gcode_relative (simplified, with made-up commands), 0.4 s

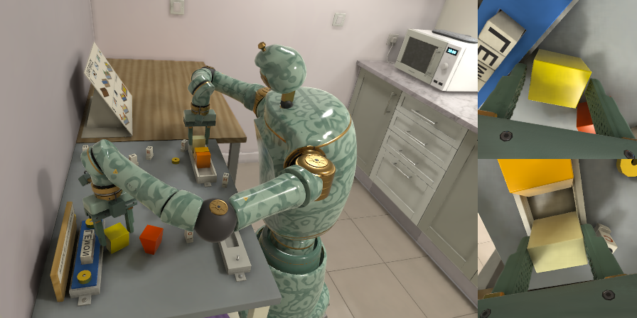R 380 -195 57, 0 0 -100, 99 11 0, 49. L 619 262 45, -8 13 -99, -83 -56 0, 63. Base. Camera 494 915 689, -21 -82 -53, -98 17 11

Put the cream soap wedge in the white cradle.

T1 G91 G1 X-0.4 Y0.4 Z-8.0 A0.0 B0.0 C0.0 S45.4
T2 G91 G1 X-0.3 Y0.4 Z-0.6
